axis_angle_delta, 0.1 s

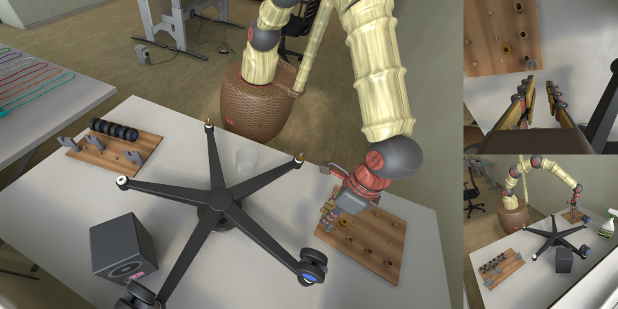R 409 591 123, 0 -1 -100, 99 10 0, 21. Base. Camera 790 539 679, -48 -41 -78, -70 71 6

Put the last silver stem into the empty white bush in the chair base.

position: -2.0 3.1 -1.8; rotation: 0.95 0.30 -0.02 0.5
base: 0.0 0.0 0.0
